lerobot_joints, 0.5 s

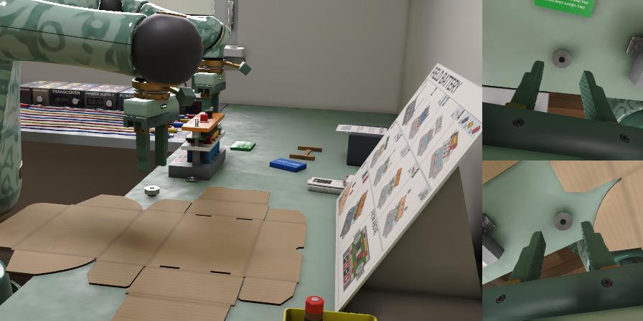R joints 99 37 -94 127 -131 105 -80, 395 -118 64, 0 0 -100, -68 -74 0, 44. L joints 107 39 -104 82 123 -94 39, 593 238 66, 0 -2 -100, -53 -85 1, 44. Torso joints 219. Base. Camera 240 -1140 352, 29 92 -26, 96 -29 3
{"right_j1.pos": 98.6, "right_j2.pos": 36.9, "right_j3.pos": -94.0, "right_j4.pos": 127.5, "right_j5.pos": -130.8, "right_j6.pos": 105.2, "right_j7.pos": -79.7, "right_grip.pos": 40, "left_j1.pos": 107.2, "left_j2.pos": 38.6, "left_j3.pos": -103.6, "left_j4.pos": 82.5, "left_j5.pos": 123.0, "left_j6.pos": -93.8, "left_j7.pos": 39.4, "left_grip.pos": 40, "t1.pos": 219.4, "forward.pos": 0.0, "left.pos": 0.0, "turn_left.pos": 0.0}

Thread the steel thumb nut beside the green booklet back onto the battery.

{"right_j1.pos": 98.6, "right_j2.pos": 36.9, "right_j3.pos": -94.0, "right_j4.pos": 127.5, "right_j5.pos": -130.7, "right_j6.pos": 105.2, "right_j7.pos": -79.7, "right_grip.pos": 40, "left_j1.pos": 113.2, "left_j2.pos": 37.0, "left_j3.pos": -113.4, "left_j4.pos": 82.3, "left_j5.pos": 126.6, "left_j6.pos": -86.8, "left_j7.pos": 89.9, "left_grip.pos": 40, "t1.pos": 219.3, "forward.pos": 0.0, "left.pos": 0.0, "turn_left.pos": 0.0}
